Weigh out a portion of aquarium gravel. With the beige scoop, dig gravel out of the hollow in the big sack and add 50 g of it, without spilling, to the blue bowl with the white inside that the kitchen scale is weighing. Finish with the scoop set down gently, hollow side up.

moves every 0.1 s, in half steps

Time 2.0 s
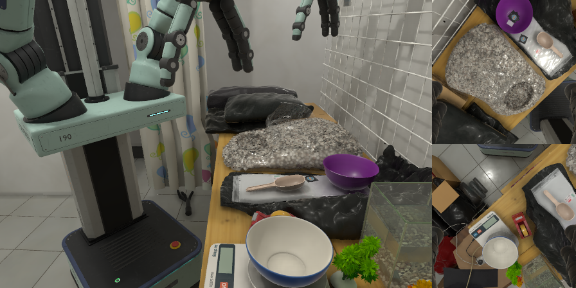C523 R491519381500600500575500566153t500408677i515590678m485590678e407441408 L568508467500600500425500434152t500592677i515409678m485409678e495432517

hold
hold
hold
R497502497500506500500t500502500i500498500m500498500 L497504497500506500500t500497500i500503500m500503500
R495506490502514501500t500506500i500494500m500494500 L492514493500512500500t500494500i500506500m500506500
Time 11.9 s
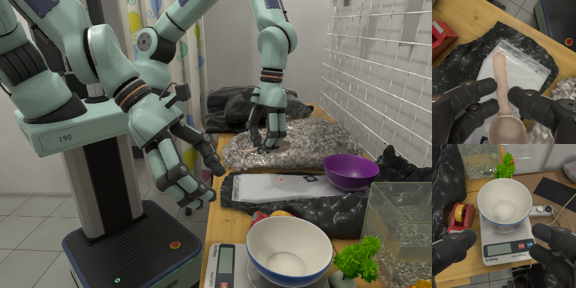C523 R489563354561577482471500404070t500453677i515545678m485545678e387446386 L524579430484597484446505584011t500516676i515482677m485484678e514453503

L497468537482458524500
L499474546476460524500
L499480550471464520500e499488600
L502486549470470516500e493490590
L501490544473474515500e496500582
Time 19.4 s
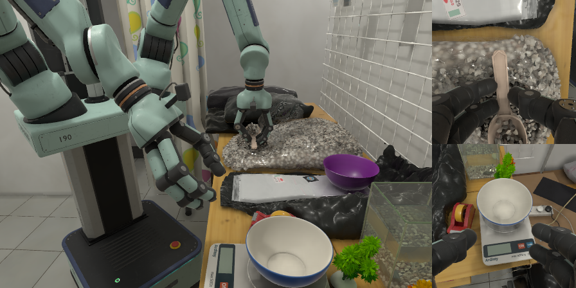C523 R489563354561577482471500404070t500453677i515545678m485545678e387446386 L524592473500600507401499511010t500516676i515482677m485483678e488442477

hold
hold
hold
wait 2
L501496490
L499494477502500499500
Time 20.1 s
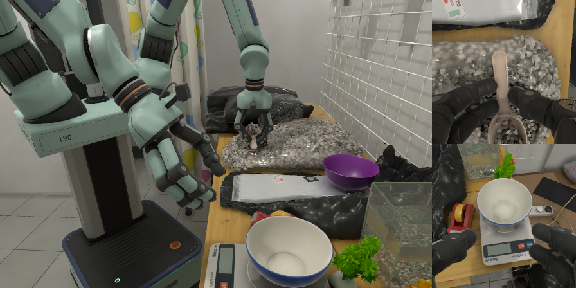C523 R489563354561577482471500404070t500453677i515545678m485545678e387446386 L524592473500600507401499511010t500516676i515482677m485483678e488442477

L498490458
L499486441
L498482426502500501500
L497482415
L496480409502500499500
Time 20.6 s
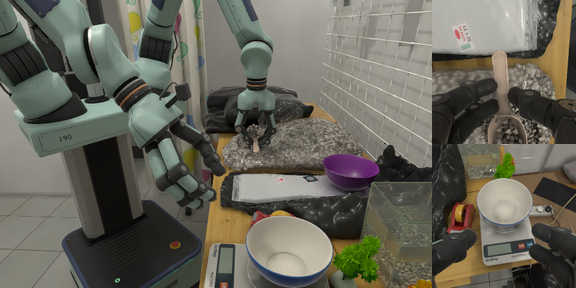C523 R489563354561577481471500404070t500453677i515545678m485545678e387445386 L524588456500600509401499511010t500516676i515482677m485483678e479444467

L498480411
L500480410
L501482408
L504484405496504501500
L507484402494508500500
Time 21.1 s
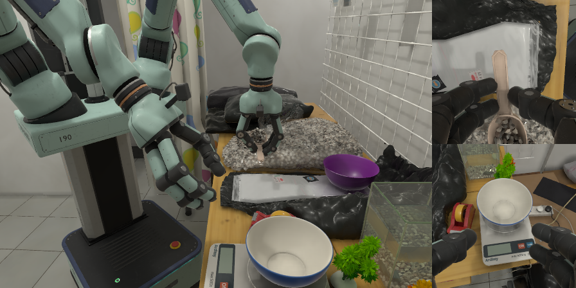C523 R489563354561577482471500404070t500453677i515545678m485545678e387445386 L524583431501600509401500512010t500516676i515482677m485483678e472449457

L511486401494510500500
L514486400491510501500
L515488398491512501500
L515488398491512501500
L513488397491510501500
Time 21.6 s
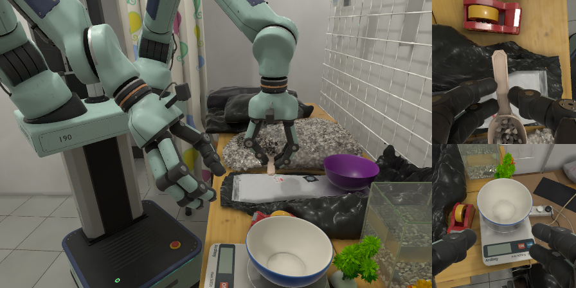C523 R489563354561577481471500404070t500453677i515545678m485545678e387446386 L527580407500600504402500521010t500516676i515482677m485483678e474458450

L513486397489510501500
L514488400489512501500
L512488399489510501500
L507486402487508502500
L499482401482508503500
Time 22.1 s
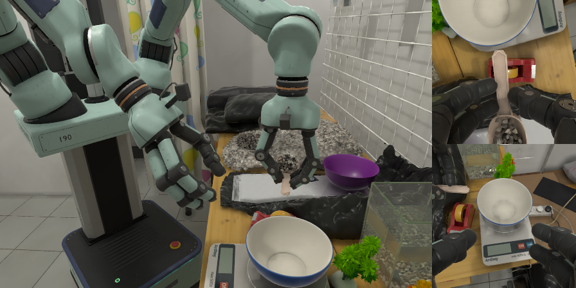C523 R489563354561577481471500404070t500453677i515545678m485545678e387445386 L529576376498600494405500531010t500516676i515482677m485483678e479471443

L493480406477504506500
L484480407475502507500
L482480409473500506500
L479478410470500508500
L478478416470500510500
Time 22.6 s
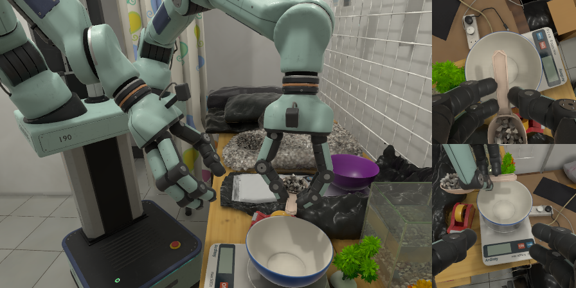C523 R489563354561577481471500404070t500453677i515545678m485545678e387445386 L525571351492596473406501533010t500516676i515482677m485483678e483481441

L478478422468500509500
L479480431466500508500
L478480441464498510500
L481480459461498511500
L487482473461500511500
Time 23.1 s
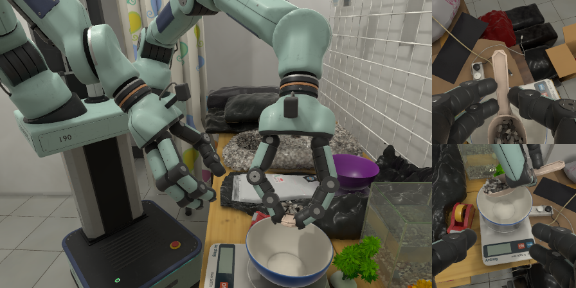C523 R489563354561577482471500404070t500453677i515545678m485545678e387446386 L519565333484583446405502532010t500516676i515482677m485483678e487481444

L493482488461500511500e552474547
L499484498460500513500e565484555
L503486505460500513500e578500566
L503488509461500511500
L505492512463500512500
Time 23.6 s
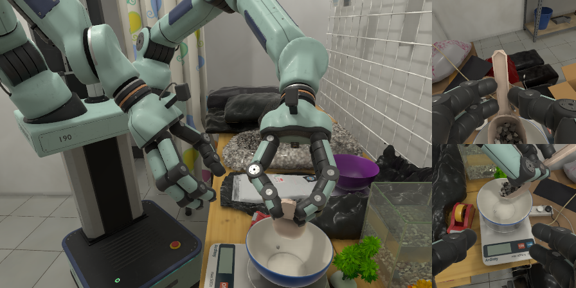C523 R489563354561577482471500404070t500453677i515545678m485545678e387446386 L518561331476557421405503531010t500516676i515482677m485483678e505479458

L507494512463500512500
L509498513463500512500e580574566
L508500515463500512500e571588562
L509500513465500510500e557590553
L509502511470500510500
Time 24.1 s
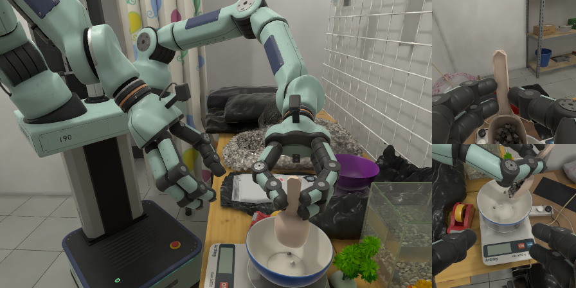C523 R489563354561577482471500404070t500453677i515545678m485545678e387446386 L520559333472527408405504530010t500516675i515482677m485483678e524498474

L503500509477500508500
L500500506484500505500
hold
L499502502
L500500500
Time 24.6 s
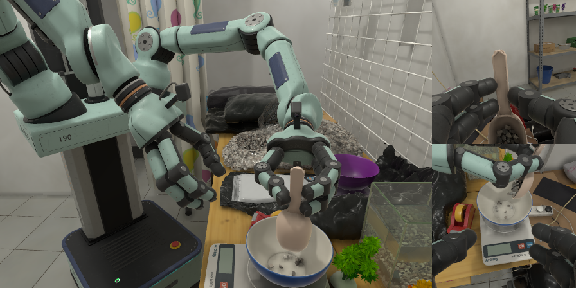C523 R489563354561577482471500404070t500453677i515545678m485545678e387445386 L521559335472514405404504529010t500516675i515482677m485484678e528508478

hold
hold
hold
hold
hold
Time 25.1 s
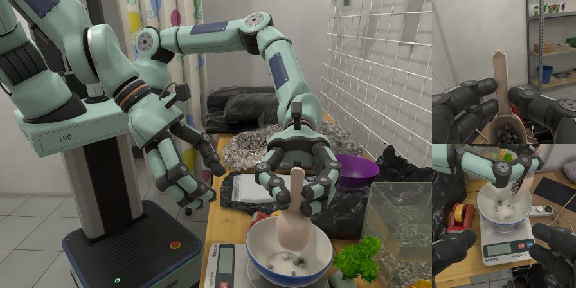C523 R489563354561577482471500404070t500453677i515545678m485545678e387445386 L521559335472514405404504529010t500516675i515482677m485484678e528508478

hold
hold
hold
hold
L492500500493502502500
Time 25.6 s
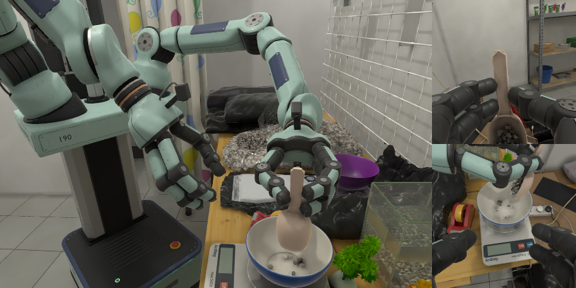C523 R489563354561577482471500404070t500453677i515545678m485545678e387445386 L521559335472514405404504529010t500516675i515482677m485484678e528508478

L488496507488502505500
L502484542491500503500
L517474568
L505492518
L484518449
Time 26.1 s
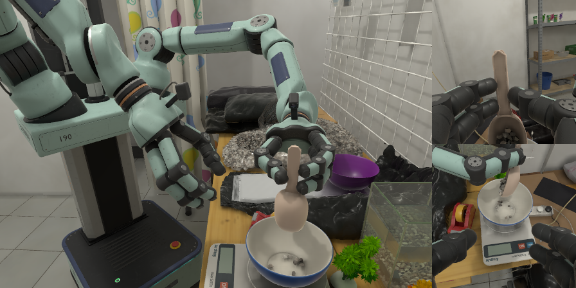C523 R489562355562577481471500404070t500453677i515545678m485545678e387445386 L522556342472508404404504529010t500516675i515482677m485484678e532510487

L488524444
R499500498 L509508486
L518498510
R501498502
hold
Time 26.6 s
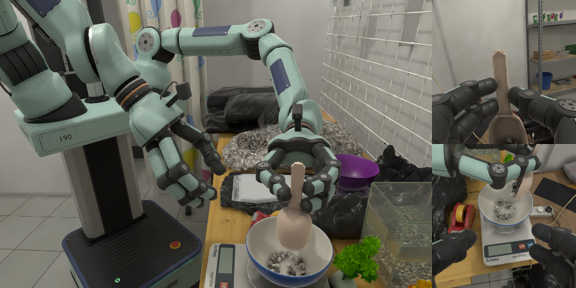C523 R489562355562577482471500404070t500453677i515545678m485545678e387445386 L522559336471508405405503530010t500516675i515482677m485484678e529512480

R498500499 Li500523490m500523489
L499498502
hold
L500500500
R500500500 L498500499
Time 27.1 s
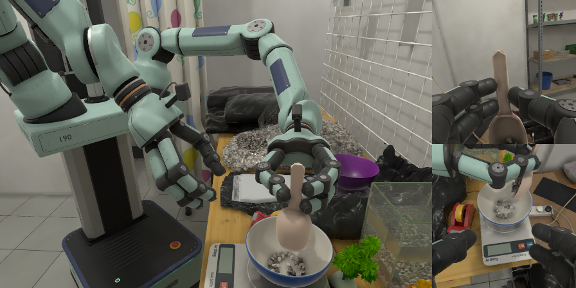C523 R489563354561577482471500404070t500453677i515545678m485545678e387445386 L522559336471508405405504530010t500516676i515482677m485484678e529512480

L490500499493500502500
L486496504489500503500
L500486540
L516474565
L507492519
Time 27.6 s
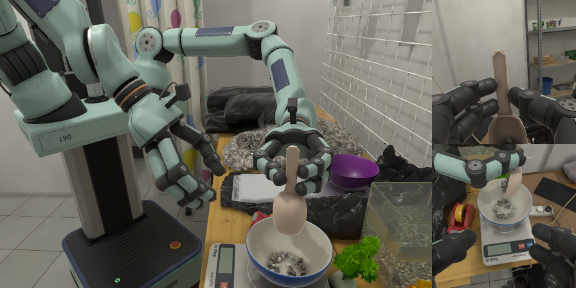C523 R489562355561577482471500404070t500453677i515545678m485545678e387445386 L522556344471503404404504529010t500516676i515482677m485484678e533514488

R500500500 L486518450
L489524446
L508510488
L517498512
R501498502
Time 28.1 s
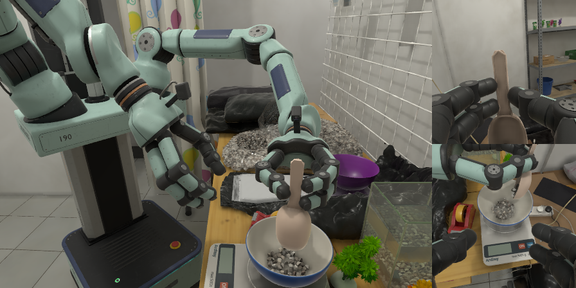C523 R489562355562577482471500404070t500453677i515545678m485545678e387445386 L522559338471503404404504529010t500516676i515482677m485484678e530516482

hold
R498500499 L498500499
hold
hold
hold
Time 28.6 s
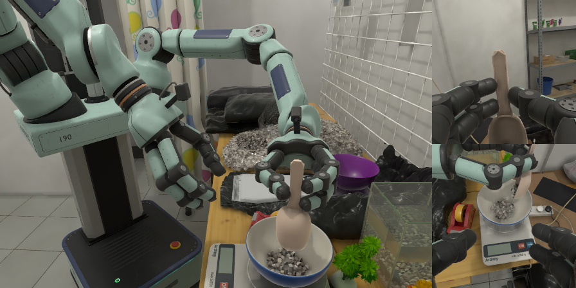C523 R489563354561577481471500404070t500453677i515545678m485545678e387445386 L522559337471503404405504529010t500516676i515482677m485484678e530516482

R500500500 L491502510488500505500
L486500525479500508500
L503490557484498505500
L518476572
L505492518
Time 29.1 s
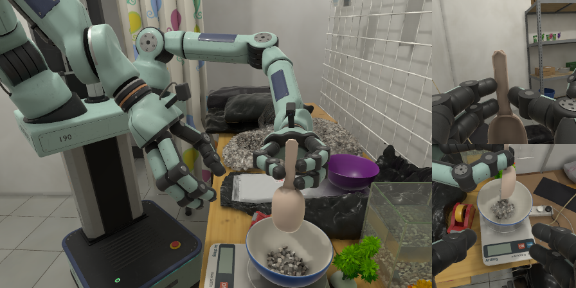C523 R489563355561577482471500404070t500453677i515545678m485545678e387445386 L523556349472492404404504528010t500516676i515482677m485484678e534522493

L485518447m500522490
L491522441
R499500498 L515510479
hold
L508500502500500500500
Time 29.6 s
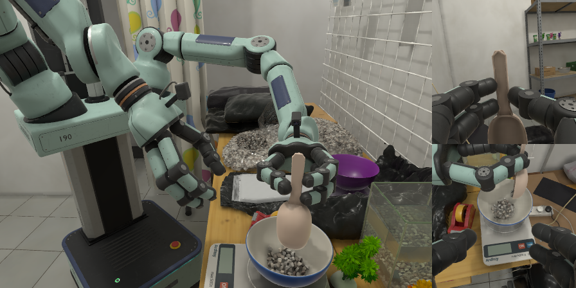C523 R489562354561577481471500404070t500453677i515545678m485545678e387445386 L523559341471492405404503529010t500516676i515482677m485484678e531524485

R499502498
L500498500
hold
L500500500
hold
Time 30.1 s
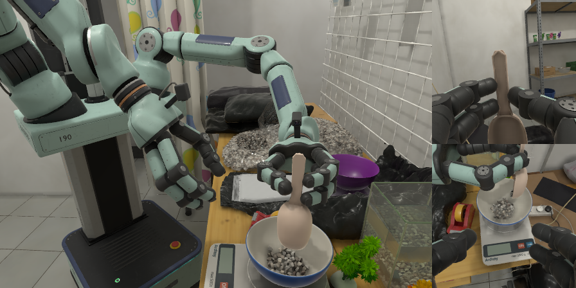C523 R489563354561577482471500404070t500453677i515545678m485545678e387445386 L523559340471492405404504529010t500516676i515482677m485484678e531524485

hold
hold
L500502508488500505500
L500506515475500507500
R502500501 L500510519470500510500
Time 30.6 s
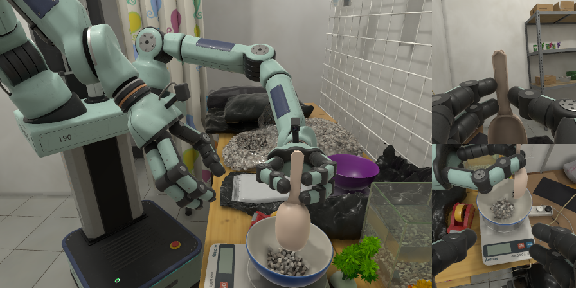C523 R489563354561577482471500404070t500453677i515545678m485545678e387445386 L523560342472481406404504528010t500516676i515482677m485484678e530531486

L501504523472500508500
L511488554482500505500
L520478571
L507492519
L486516456
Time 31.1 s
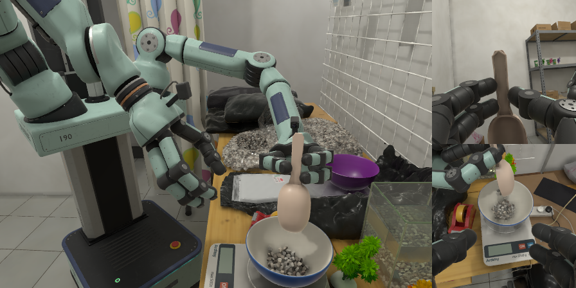C523 R489562355562577482471500404070t500453677i515545678m485545678e387445386 L525558350473470409404503528010t500516676i515482677m485484678e532537493

L491506481
L512484541
L509492519
R501498502 L485518454
L483524447
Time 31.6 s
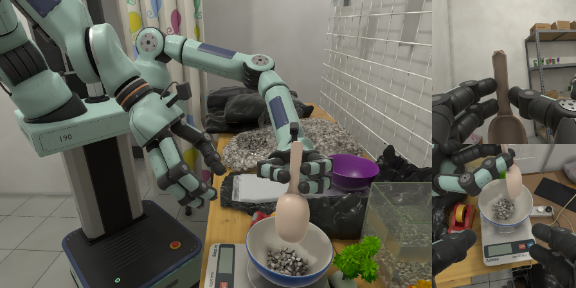C523 R489563355561577482471500404070t500453677i515545678m485545678e387445386 L524559348472470409404503528010t500516676i515482677m485484678e530539489

R497502497 L502510488
R502496507 L511498512
L505498506
hold
L500498500
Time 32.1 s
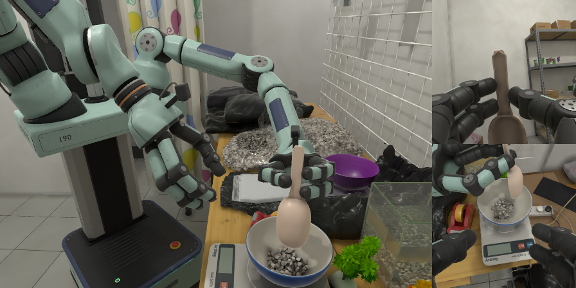C523 R489563354561577482471500404070t500453677i515545678m485545678e387445386 L525560346472470409404503528010t500516676i515482677m485484678e529540487

hold
R488498498 L498500499505500497500
R474496496 L493498496511500493500
R454492494 L486494491521502486500
R435490493 L481494486529502480500
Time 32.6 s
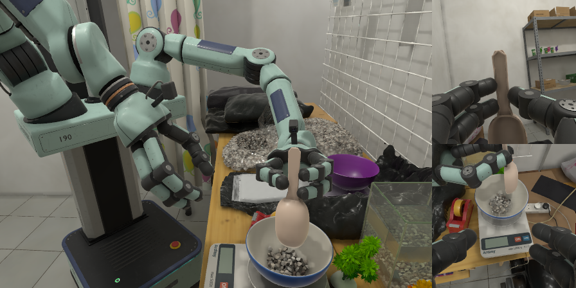C523 R481562353561577481471500404070t500453677i515545678m485545678e382444385 L523560345470482406405507529010t500516676i515482677m485484678e531534488

R416486487 L476490482537504474500
R406484486 L472490481542504471500
R412486488 L472490481545504470500
R426490490 L470492480545504470500
R448492492 L472492483545504468500
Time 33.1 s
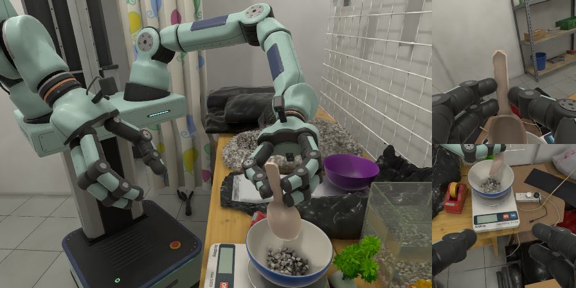C523 R460558350562577481471500404070t500453677i515545678m485545678e360441383 L515559340467526409410519538010t500516676i515482677m485484678e529502482

R466494496 L471494491543506467500e431362439
R484498497 L475496507540510466500
R494500498 L478506525536514465500
L476512543532520464500
L474518559530526463500
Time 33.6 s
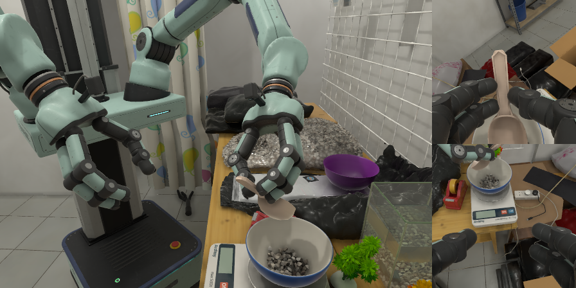C523 R456558350562577482471500404070t500453677i515545678m485545678e356440383 L509561346472562427424532557010t500516676i515482677m485484678e510472469

L475522568530530463500
L476526570530530463500
L480528571529528467500
L488528572528528469500
L502534576527526473500
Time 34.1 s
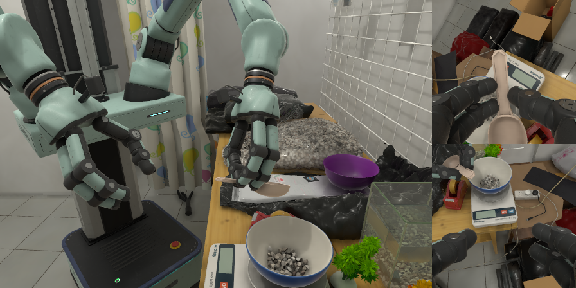C523 R456558350561577482471500404070t500453677i515545678m485545678e356440384 L505567363478583449450536579010t500516676i515482677m485484678e495457466

L512538577523522478500
L522542580522520482500
L527542582522520482500
L530542580522518484500
L527542582522518484500
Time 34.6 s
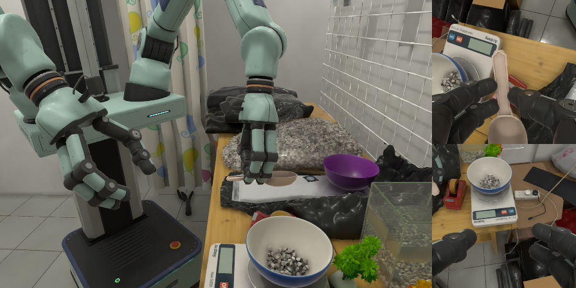C523 R456558350561577482471500404070t500453677i515545678m485545678e356440384 L512579387488595470473526593010t500516676i515482677m485484678e491453466

L529542582522518484500
L530540580520518483500
L530542580520518483500
L530542580522518484500
L528540578522518484500i500524489m500521491e478506477
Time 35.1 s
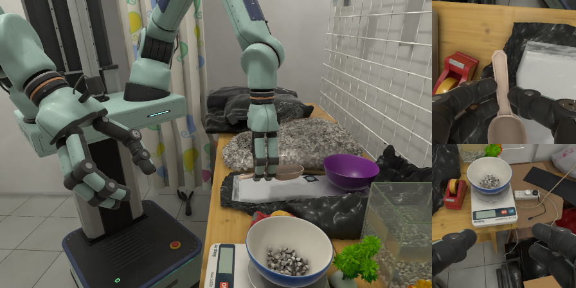C523 R456558350561577482471500404070t500453677i515545678m485545678e356440384 L521590409500599489492511599010t500516676i515482677m485484678e489453464

L528540573520516483500
L523540561515514486500
L518542550512510489500
L513540533509506492500
L505538516506504495500
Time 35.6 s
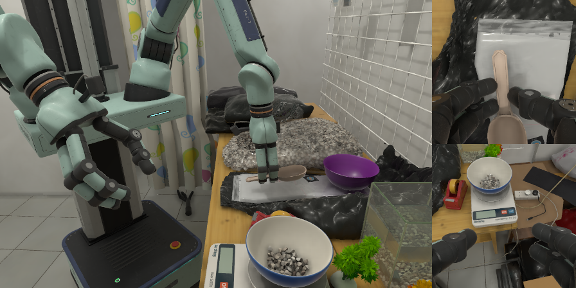C523 R456558350561577482471500404070t500453677i515545678m485545678e356440384 L526599422509600499502501600010t500516676i515482677m485483678e487456459

L502534507
L499530502
L500522500
L500514500
L500506500
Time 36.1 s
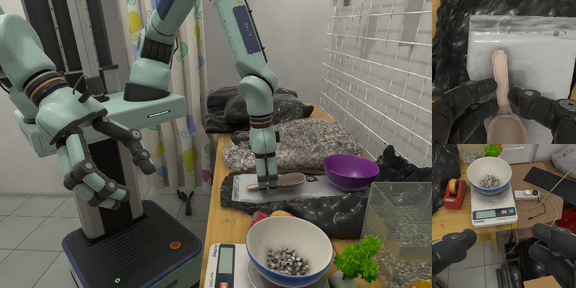C523 R456558350561577482471500404070t500453677i515545678m485545678e356440384 L527606423509600500503500600010t500516676i515482677m485483678e488461456

hold
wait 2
L500502500
L500506500
L500508500
L500508500
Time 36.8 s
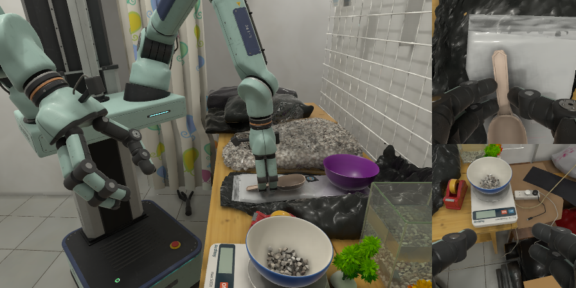C523 R456558350561577482471500404070t500453677i515545678m485545678e356440384 L527607423509600500503500600010t500516676i515482677m485483678e488462455

L500508500
L500500500
hold
hold
hold
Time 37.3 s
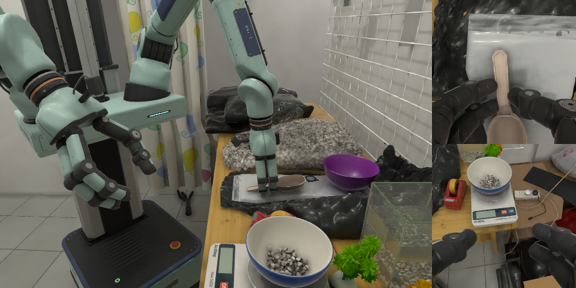C523 R456558350561577482471500404070t500453677i515545678m485545678e356440384 L527608423510600500503500600010t500516676i515483677m485484678e489462455

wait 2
Lt500476488i500520492m500518493
L499500502t500490496i500509497m500508498
Lt500501500i500501500m500501500
Li500499500m500500499
Lm500499500
Lt500499500i500499500m500499500
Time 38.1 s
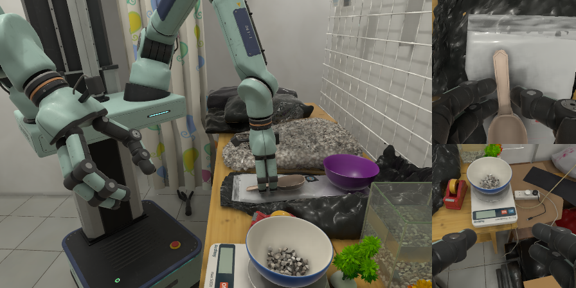C523 R456558350561577482471500404070t500453677i515545678m485545678e356440384 L527608423510600500503500600015t500519676i515481677m485482678e489462455

Lt500501500i500497500m500498500
Lt500505499i500494500m500493499
Lt500507500i500492501m500494500
Li500492501m500496500
Li500493501
